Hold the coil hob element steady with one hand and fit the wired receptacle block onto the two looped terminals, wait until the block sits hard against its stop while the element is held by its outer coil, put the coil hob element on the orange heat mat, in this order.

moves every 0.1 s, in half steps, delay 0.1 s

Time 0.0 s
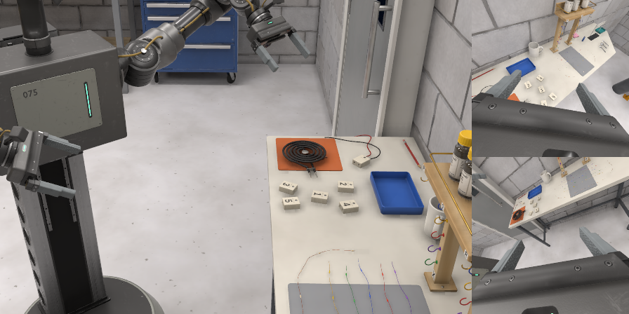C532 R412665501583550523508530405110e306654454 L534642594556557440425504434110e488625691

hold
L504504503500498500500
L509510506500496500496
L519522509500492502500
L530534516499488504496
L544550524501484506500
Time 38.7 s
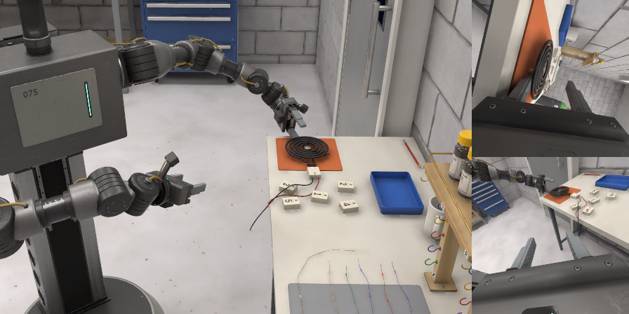C532 R469703547549539578584502446060e374680473 L552728650534522409507402479065e465679706

L493500517
L489498526
L486494534
L485486540
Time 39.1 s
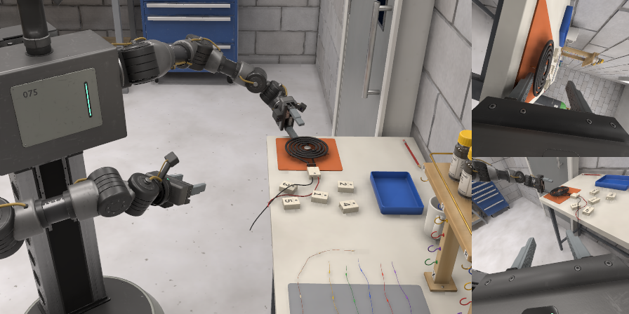C532 R469703547549539578584502446060e374680473 L550728654535522409508403479065e464678707

L481470547
L477456557
L474444564
L474442562
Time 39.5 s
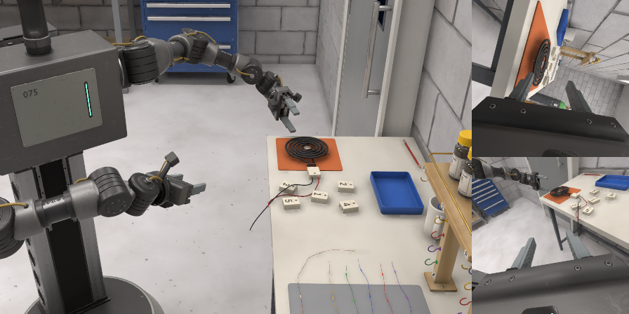C532 R469703547549539578584502446060e374680473 L547721664535523409508403479065e460673709

L479452551
L485468536
L492482519
hold
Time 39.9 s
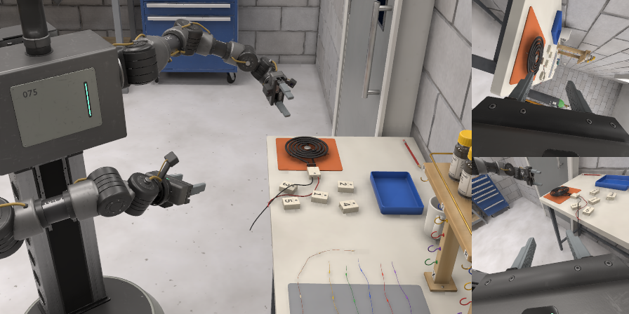C532 R469703547549539578584502446060e374680473 L543713673535523409508403479065e456666712

hold
hold
L500500500
hold
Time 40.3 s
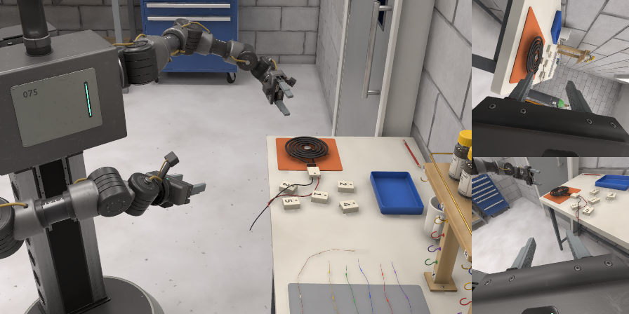C532 R469703547549539578584502446060e374680473 L543713673534522409508403479065e455666712

hold
hold
hold
hold
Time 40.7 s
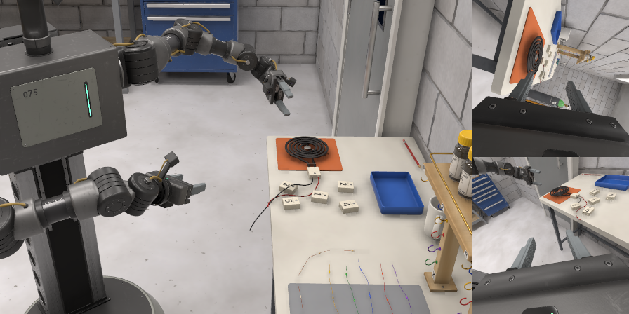C532 R469703547549539578584502446060e374680473 L543713673534522409508403479065e455666712

hold
hold
hold
hold
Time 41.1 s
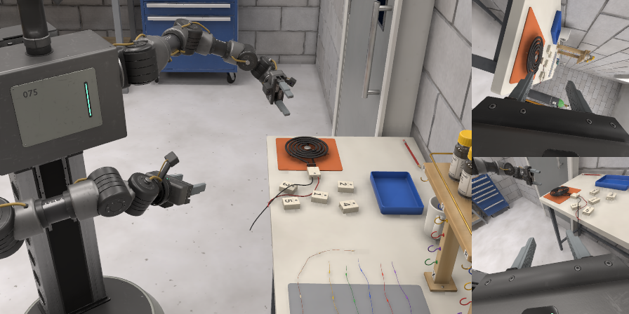C532 R469703547549539578584502446060e374680473 L543713673534522409508403479065e455666712

hold
hold
hold
hold
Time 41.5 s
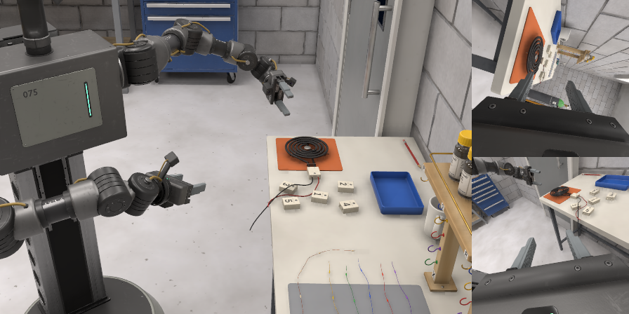C532 R469703547549539578584502446060e374680473 L543713673534522409508403479065e455666712

done
